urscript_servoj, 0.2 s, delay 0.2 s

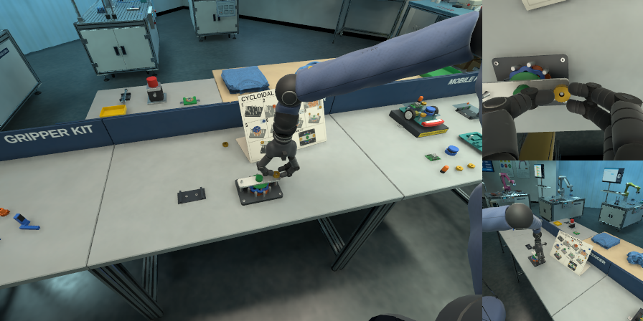R joints 107 44 -128 111 -61 2 -111, 704 -299 78, 1 1 -100, -11 -99 -1, 19, tips 0 -24 159, 15 18 160, -15 17 160. Torso joints 794. Base. Head -13 44. Camera 137 -26 753, 70 -16 -70, -23 -97 0
servoj([1.8628, 0.7766, -2.2298, 1.9291, -1.0705, 0.0332, -1.9365])
rq_move(223)
set_thumb([0.000, -0.024, 0.159])
set_index([0.015, 0.018, 0.160])
set_middle([-0.015, 0.017, 0.160])
set_torso([0.794])
set_base([0.000, 0.000, 0.0000])
set_head([-0.2281, 0.7693])

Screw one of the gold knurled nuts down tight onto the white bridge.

servoj([1.8138, 0.7954, -2.1563, 1.9236, -1.1259, 0.0100, -1.1713])
rq_move(248)
set_thumb([0.000, -0.015, 0.155])
set_index([0.015, 0.011, 0.157])
set_middle([-0.015, 0.011, 0.157])
set_base([0.000, 0.000, -0.0002])
